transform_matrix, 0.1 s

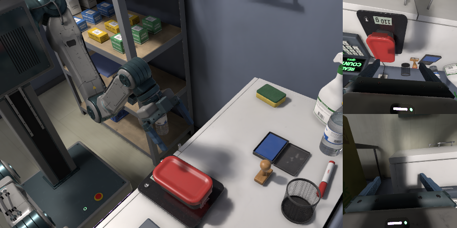R 725 -240 34, 0 0 -100, 0 100 0, 110. L 728 182 165, 60 3 -80, -5 100 0, 110. Camera 1151 -204 796, -54 48 -69, 73 67 -11
right matrix: -1.000 0.000 -0.001 0.725 0.000 1.000 0.000 -0.240 0.001 0.000 -1.000 0.034; gripper: 0.110
left matrix: -0.796 -0.049 0.603 0.728 -0.037 0.999 0.031 0.182 -0.604 0.002 -0.797 0.165; gripper: 0.110

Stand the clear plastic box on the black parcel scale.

done
